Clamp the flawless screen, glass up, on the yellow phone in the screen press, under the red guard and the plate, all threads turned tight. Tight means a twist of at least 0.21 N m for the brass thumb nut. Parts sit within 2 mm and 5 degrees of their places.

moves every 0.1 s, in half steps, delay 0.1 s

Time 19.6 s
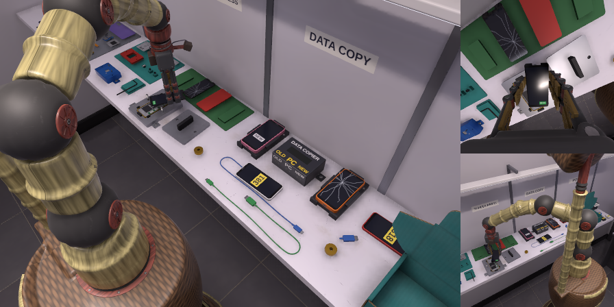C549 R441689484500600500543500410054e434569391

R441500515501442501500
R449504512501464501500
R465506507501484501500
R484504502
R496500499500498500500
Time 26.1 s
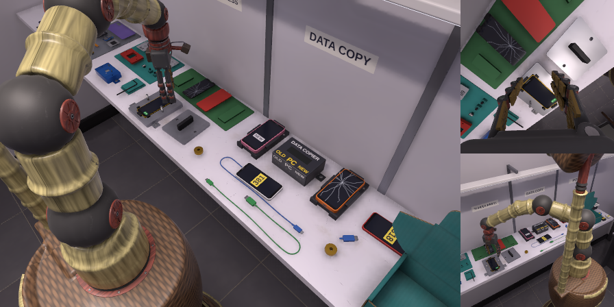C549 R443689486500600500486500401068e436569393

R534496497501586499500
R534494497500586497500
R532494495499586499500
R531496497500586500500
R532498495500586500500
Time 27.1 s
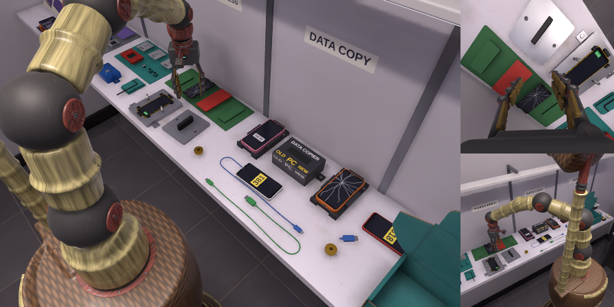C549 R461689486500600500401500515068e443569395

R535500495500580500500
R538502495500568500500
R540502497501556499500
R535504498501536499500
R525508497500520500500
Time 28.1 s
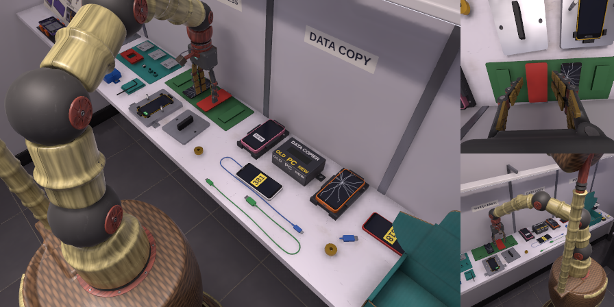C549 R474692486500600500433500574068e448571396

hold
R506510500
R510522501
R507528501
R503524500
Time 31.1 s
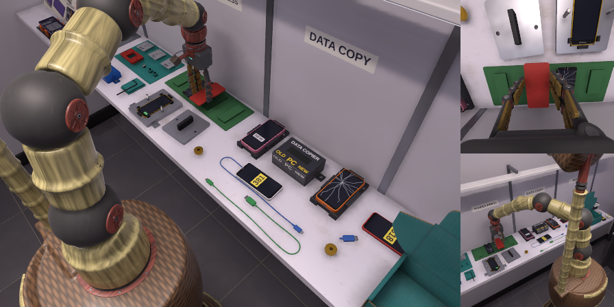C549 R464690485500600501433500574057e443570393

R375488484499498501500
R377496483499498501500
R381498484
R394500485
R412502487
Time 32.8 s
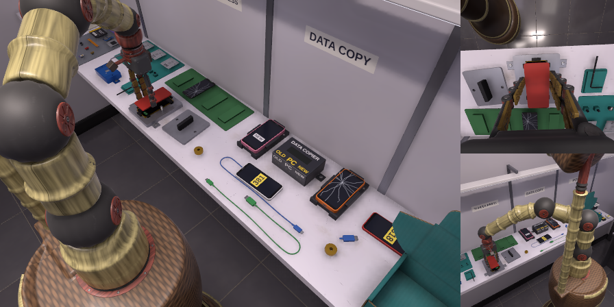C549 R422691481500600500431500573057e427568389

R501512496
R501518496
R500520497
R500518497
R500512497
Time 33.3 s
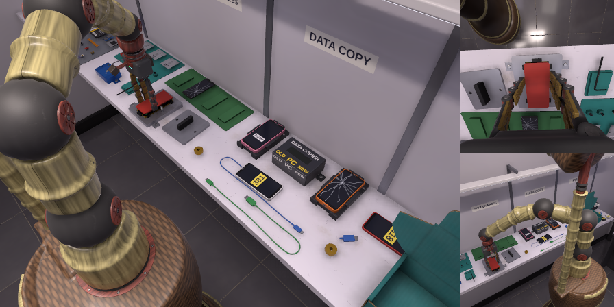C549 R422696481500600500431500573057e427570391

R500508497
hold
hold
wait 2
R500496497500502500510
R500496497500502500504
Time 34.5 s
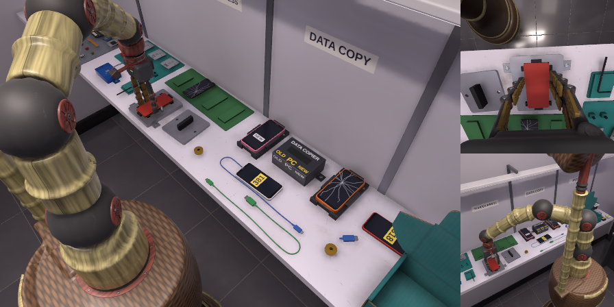C549 R422697481500600500432500573061e427571392

R501474499
R500466497
R500468497
R499474499
R500484497
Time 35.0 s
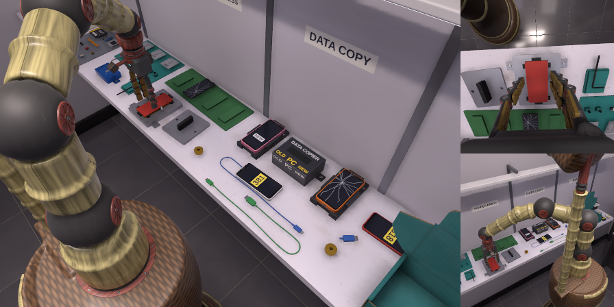C549 R422691481500600500432500573061e427568390

hold
hold
hold
R501474493499490493471
R507452487496480487500
R517440480491460475500
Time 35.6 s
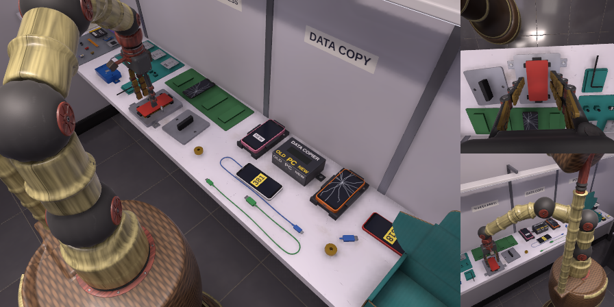C549 R422688481503600499428503570061e426565388

R527448470486440463500
R529460470480428458500
R529472470476424456500
R531480469474424458500
R531484469474424461500
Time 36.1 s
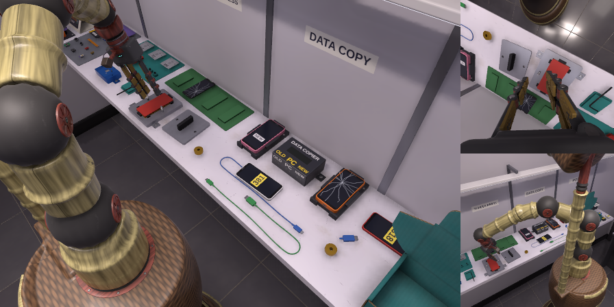C549 R429678474537593495409537518033e420562385

R531488466471424461500
R532490467470424462500
R531494469467424465500
R529494470466424464500
R528496469464424465500
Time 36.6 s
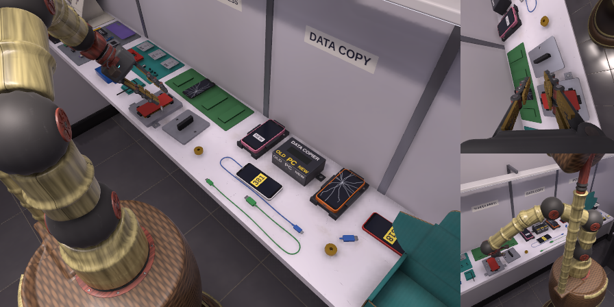C549 R437676466565576509439559447032e416560377

R527496470466426466500
R528498469466426466500
R527498470463426466500
R527502470463428466500
R525504471464428468500
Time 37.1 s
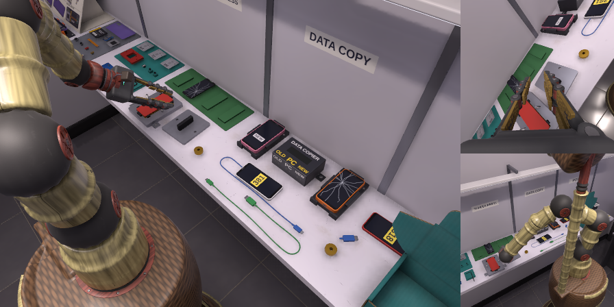C549 R444676459571561536508543410032e419556365

R525510469464428468500
R525514469466432469500
R525524471473442473500
R521532476479452479500
R513534482486468486500
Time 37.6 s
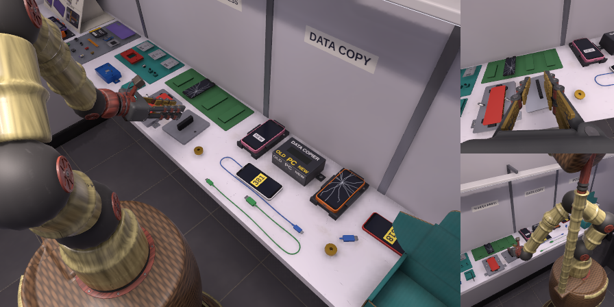C549 R451681451558557558567507426032e425554354

R506530489493484493500
R501516496
R500504497
hold
hold
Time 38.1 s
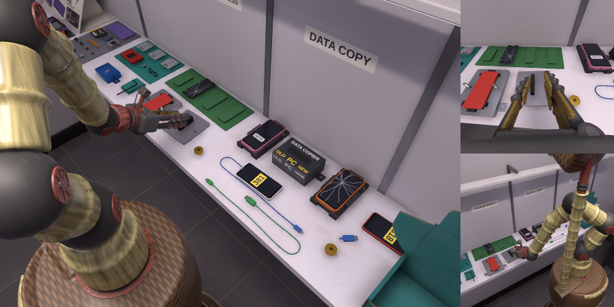C549 R452687450554557562575500434032e425556355

hold
hold
hold
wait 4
R504496516
R507494532500502500500
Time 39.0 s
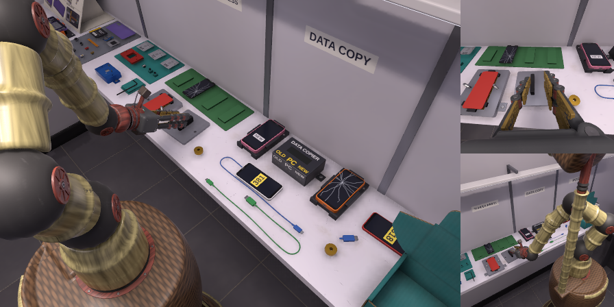C549 R452687450554557561575500434032e425556356

R507494538
R505494530500502500500
R503494514
hold
R501496496
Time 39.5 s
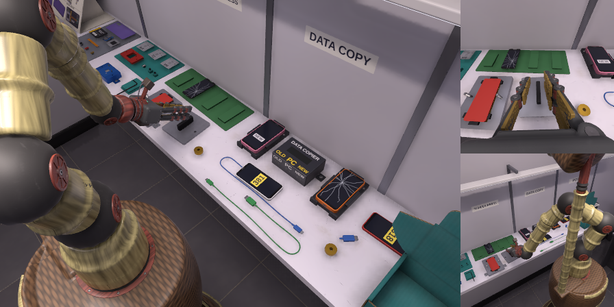C549 R454686458555558560574500433032e425557361

R501498496
hold
hold
hold
R499516496500500500497
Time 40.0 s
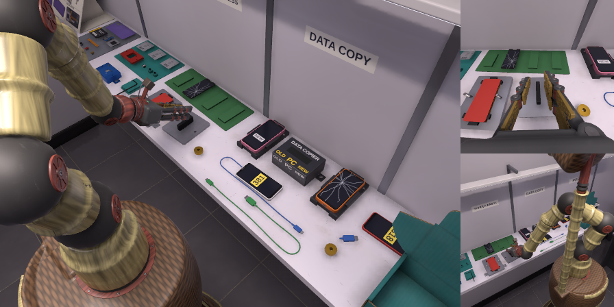C549 R454686458555558561574500433032e425557361

R500534497
R500542497
R500536497
R499528496
R500516497
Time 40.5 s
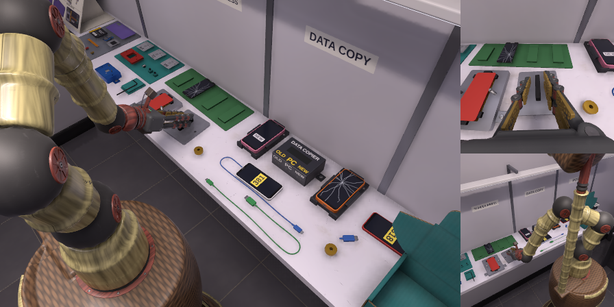C549 R454696458555558560574500433029e424563367

R500506497
hold
hold
R500496497500500500471
hold
hold
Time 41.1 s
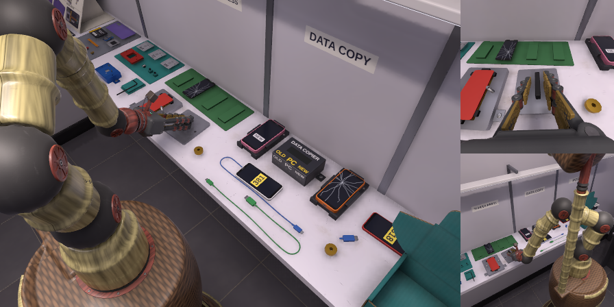C549 R454697458555558560574500433029e424564368

hold
hold
hold
hold
hold
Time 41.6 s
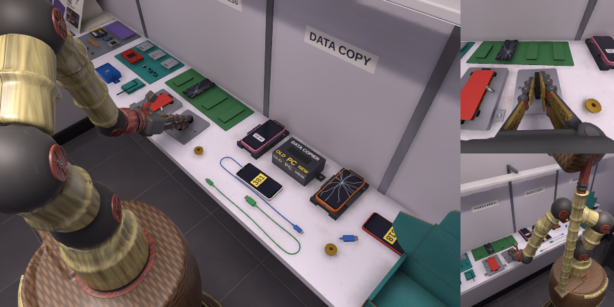C549 R454697458555558560574500433012e424564368

hold
hold
hold
hold
R500480497
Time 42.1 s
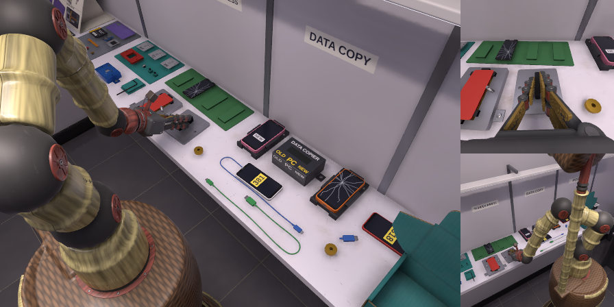C549 R454697458555558560574499433011e424564368

R500458497
R499432499
R494416500
R480406514501504499500
R462406533501506499500
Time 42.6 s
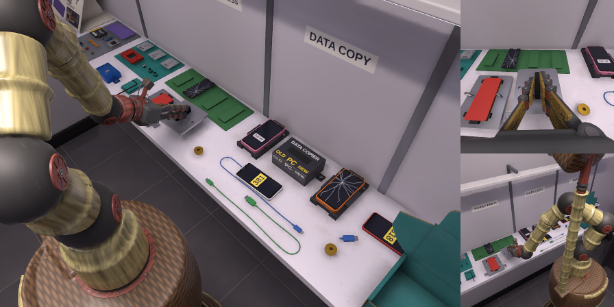C549 R452681459555558560574500432011e425554359

R438430551500506500500
R423460564500506500500
R419494566501506499500
R424516560503504500500
R447534540503502500500
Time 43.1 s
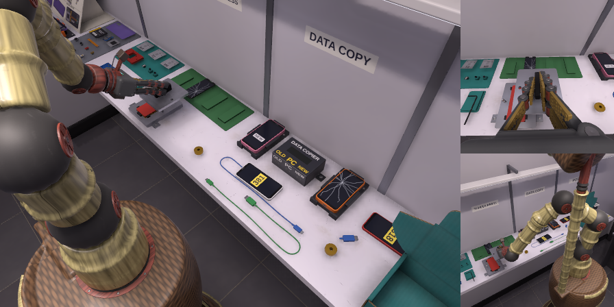C549 R434675475559558556569499428011e416554371

R469542523
R487540507501500501500
R497528500
R499514496
R500502497
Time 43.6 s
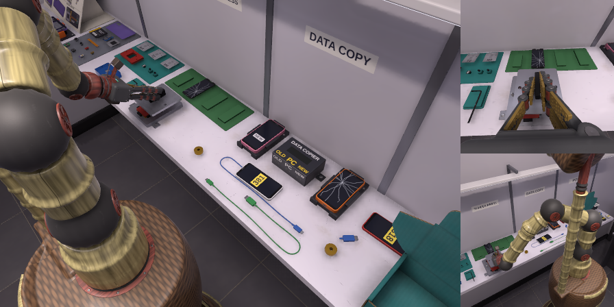C549 R429684478559558556569500427011e411560379

hold
R500496497
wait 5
R490496504
R482498513
R476500516501498499500
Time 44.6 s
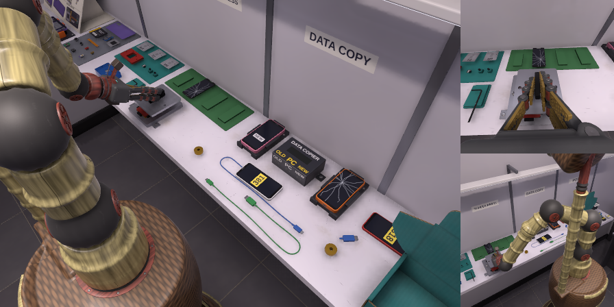C549 R428685480559558556569500427011e410561381

R478500514
R485500510
R493502504
R497504500
R500504497
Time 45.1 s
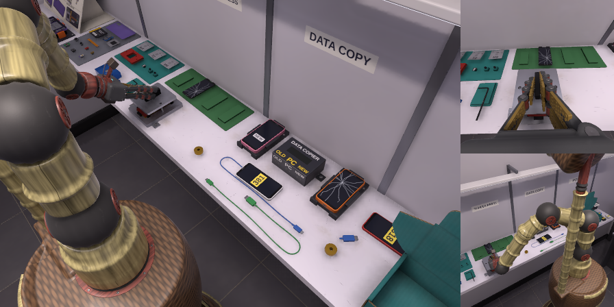C549 R424687483559557557569500428011e408563383

R499508496
R499510496
R500512497
R500512497
R501510496
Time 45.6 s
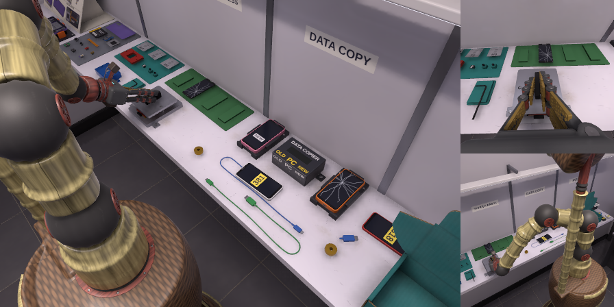C549 R424691483559557557569500428011e407566385

R500504497
hold
hold
hold
R501498496500500500515
hold
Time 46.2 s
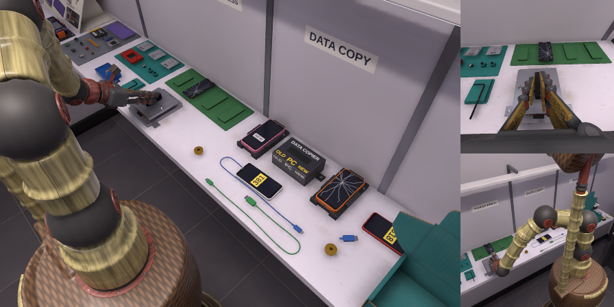C549 R424692483559557557569500428011e407567386

hold
hold
hold
hold
R496488493
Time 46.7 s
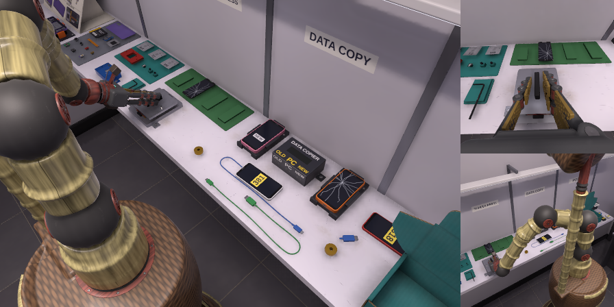C549 R424692483559557557569500428026e407567386

R490472487
R487450476500502503500
R488432463500508506500
R505430446500526514520
R532446430500550525500
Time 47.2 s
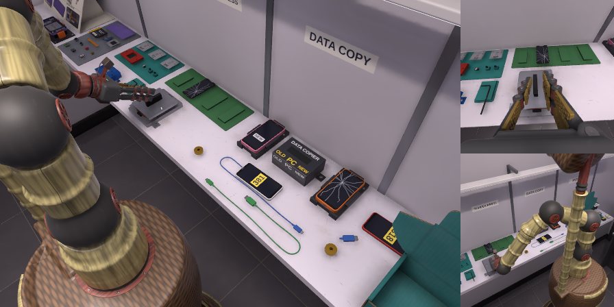C549 R422680475560560552563504423026e409557377

R552466427503568534500
R556484434506576540500
R553494443509580540500
R550498446510580538500
R550498446510580535500
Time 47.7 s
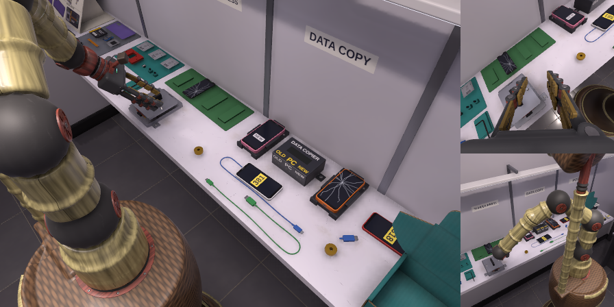C549 R436676460559579516499521402046e417550373

R550498446513580535500
R549498447516580532500
R549498447516580530500
R548496451516582530500
R548498451517582528500
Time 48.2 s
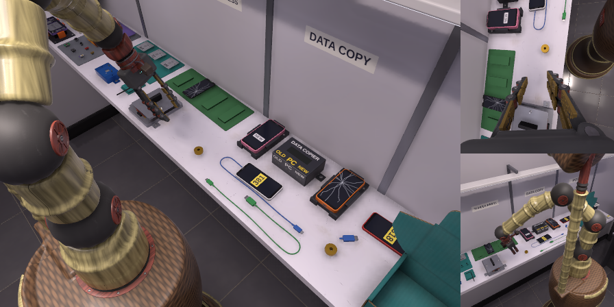C549 R449676447535594493428521434046e428546368

R548500451517580525500
R546502450519580524500
R548508451519578521500
R549520450517576520500
R545536454516566515500
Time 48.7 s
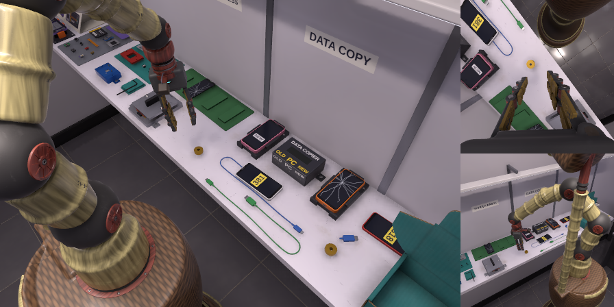C549 R462679434507600494400507502046e437544359

R535548464511548511500
R522550477507528507500
R511542489503514503500
R503526494
hold
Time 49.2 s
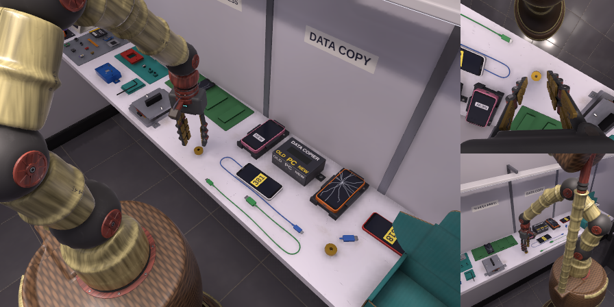C549 R468691429500600499404500528046e441546360

R499498496
hold
R500498497
hold
hold
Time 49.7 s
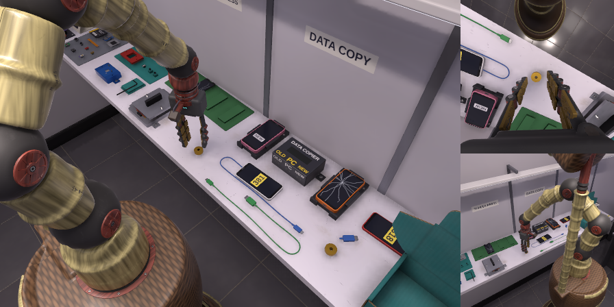C549 R468691429500600499404500528046e441547361

Re491526477
Re491526477
hold
hold
hold
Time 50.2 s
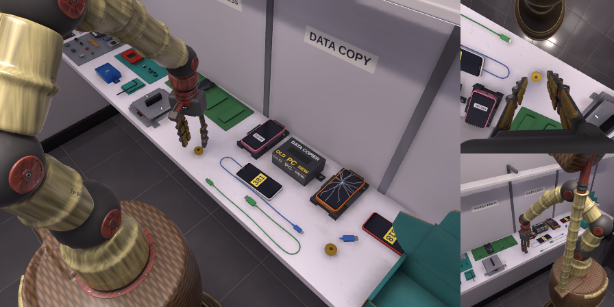C549 R468691429500600500404500528046e441548359

hold
hold
R500498497
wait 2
R500498497
hold
Re496516487
hold
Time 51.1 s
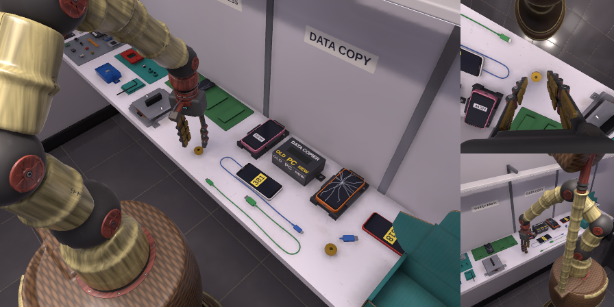C549 R468691429500600499404500528046e441549359

hold
hold
hold
R504514501500500500496
R507530504
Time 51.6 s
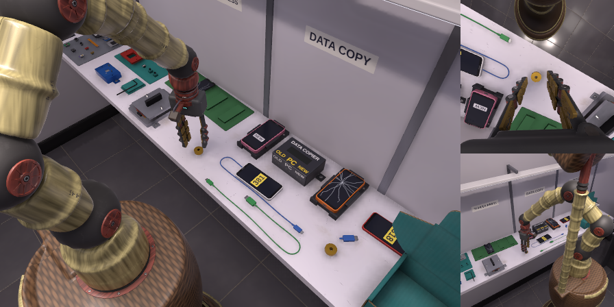C549 R468692430500600500404500528046e441550359

R506538503
R504532501
R503524497
R501514496
R500504497
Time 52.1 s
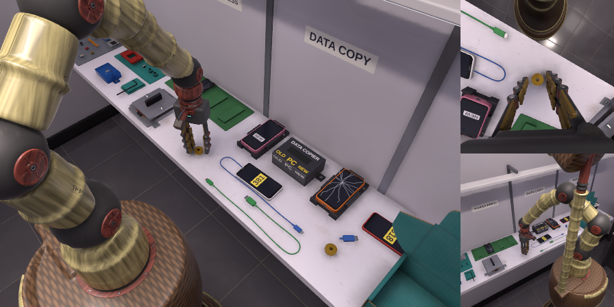C549 R469701430500600499404500528042e443553365

hold
hold
R500498497501500499480
hold
hold
hold
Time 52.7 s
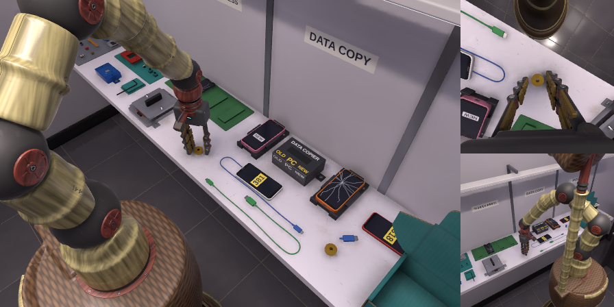C549 R469701430501600500404501528041e443553365

hold
hold
hold
hold
R500498497500500500493
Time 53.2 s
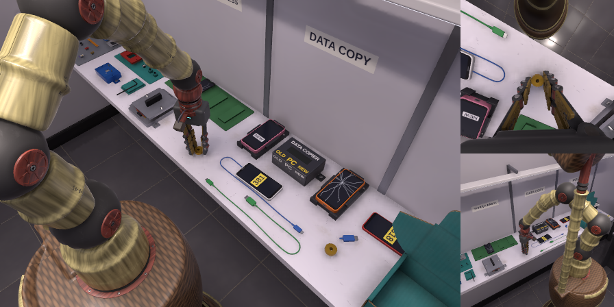C549 R469701430501600500404501528028e443553365

hold
hold
hold
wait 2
R500478497
R499456499
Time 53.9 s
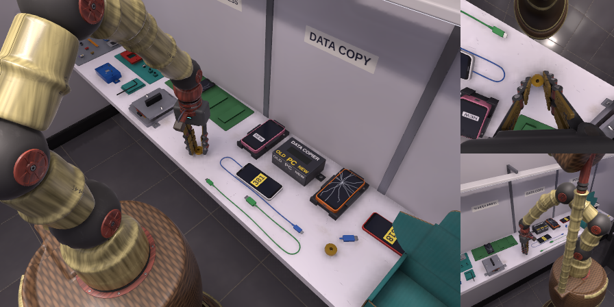C549 R469700430501600500404501528028e443553364

R497428500501496501500e484482462
R490414504499488501500e483478461
R475410526500462500500e479478476
R458418548500434500500e483484497
R448446556499418501500
